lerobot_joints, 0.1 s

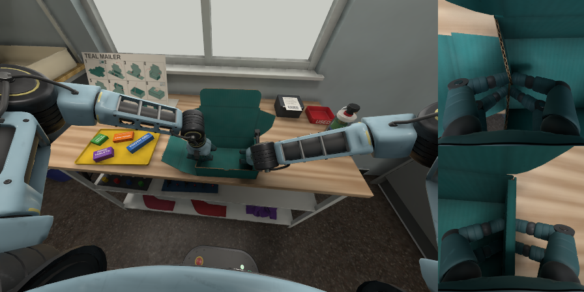R joints 104 29 -126 117 -132 66 8, 498 -109 21, 59 -7 -80, 7 -99 14, 5, tips 19 -14 108, 19 7 107, -19 4 105, -19 -18 108. L joints 108 32 -123 111 -97 61 -11, 468 109 31, 23 0 -97, 1 -100 0, 0, tips 19 6 108, 19 -7 108, -19 -11 126, -19 3 124. Torso joints 605. Base. Head 6 50. Camera 124 6 521, 64 6 -77, 10 -100 0
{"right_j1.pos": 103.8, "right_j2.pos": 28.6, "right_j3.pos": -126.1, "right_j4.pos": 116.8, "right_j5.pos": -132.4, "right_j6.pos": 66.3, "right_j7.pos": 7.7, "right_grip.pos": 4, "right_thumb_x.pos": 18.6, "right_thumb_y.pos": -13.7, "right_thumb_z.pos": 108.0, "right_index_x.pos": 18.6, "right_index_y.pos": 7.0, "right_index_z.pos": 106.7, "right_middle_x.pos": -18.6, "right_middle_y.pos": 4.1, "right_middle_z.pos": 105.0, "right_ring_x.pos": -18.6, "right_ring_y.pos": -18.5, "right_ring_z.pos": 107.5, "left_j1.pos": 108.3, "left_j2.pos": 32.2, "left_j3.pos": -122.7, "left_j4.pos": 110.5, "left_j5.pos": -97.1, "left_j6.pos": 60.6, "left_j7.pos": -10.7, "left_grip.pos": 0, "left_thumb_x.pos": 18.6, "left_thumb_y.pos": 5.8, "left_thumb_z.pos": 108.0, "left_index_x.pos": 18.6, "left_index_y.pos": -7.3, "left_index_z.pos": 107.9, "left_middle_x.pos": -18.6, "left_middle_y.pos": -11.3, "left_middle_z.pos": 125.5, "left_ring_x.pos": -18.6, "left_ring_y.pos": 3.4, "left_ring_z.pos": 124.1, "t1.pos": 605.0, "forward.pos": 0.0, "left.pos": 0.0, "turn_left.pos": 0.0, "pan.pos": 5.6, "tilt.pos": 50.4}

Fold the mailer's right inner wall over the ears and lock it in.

{"right_j1.pos": 101.8, "right_j2.pos": 25.7, "right_j3.pos": -127.0, "right_j4.pos": 114.8, "right_j5.pos": -135.5, "right_j6.pos": 68.6, "right_j7.pos": 10.9, "right_grip.pos": 0, "right_thumb_x.pos": 18.6, "right_thumb_y.pos": -9.8, "right_thumb_z.pos": 106.0, "right_index_x.pos": 18.6, "right_index_y.pos": 2.0, "right_index_z.pos": 104.7, "right_middle_x.pos": -18.6, "right_middle_y.pos": 2.6, "right_middle_z.pos": 104.6, "right_ring_x.pos": -18.6, "right_ring_y.pos": -17.1, "right_ring_z.pos": 106.8, "left_j1.pos": 108.1, "left_j2.pos": 32.1, "left_j3.pos": -122.7, "left_j4.pos": 110.3, "left_j5.pos": -96.8, "left_j6.pos": 60.5, "left_j7.pos": -11.1, "left_grip.pos": 0, "left_thumb_x.pos": 18.6, "left_thumb_y.pos": -1.0, "left_thumb_z.pos": 102.8, "left_index_x.pos": 18.6, "left_index_y.pos": 5.8, "left_index_z.pos": 96.2, "left_middle_x.pos": -18.6, "left_middle_y.pos": -3.7, "left_middle_z.pos": 122.4, "left_ring_x.pos": -18.6, "left_ring_y.pos": -2.9, "left_ring_z.pos": 121.0, "t1.pos": 603.6, "forward.pos": 0.0, "left.pos": 0.1, "turn_left.pos": 0.0, "pan.pos": 5.6, "tilt.pos": 50.4}
